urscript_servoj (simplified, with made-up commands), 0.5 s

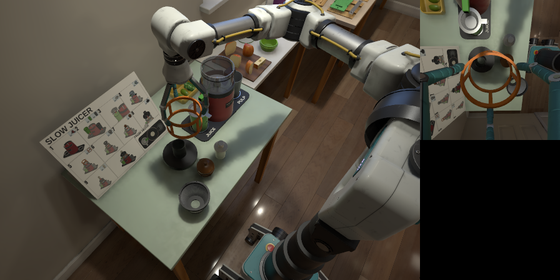R joints 82 25 -77 104 85 -101 -75, 551 -14 322, -1 0 -100, -89 45 1, 118, tips 0 -64 199, 57 33 200, -58 34 200. Torso joints 466. Base. Camera 105 367 990, 37 -43 -82, -76 -65 0
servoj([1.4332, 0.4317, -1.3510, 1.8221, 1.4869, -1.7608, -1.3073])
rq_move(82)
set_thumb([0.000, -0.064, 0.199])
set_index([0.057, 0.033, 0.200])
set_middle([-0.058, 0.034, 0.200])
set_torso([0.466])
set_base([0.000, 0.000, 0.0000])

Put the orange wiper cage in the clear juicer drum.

servoj([1.4728, 0.6399, -1.3108, 1.7535, 1.5185, -1.7877, -1.5709])
rq_move(104)
set_thumb([0.000, -0.051, 0.200])
set_index([0.037, 0.022, 0.199])
set_middle([-0.037, 0.022, 0.200])
set_torso([0.467])
set_base([0.000, 0.000, 0.0001])
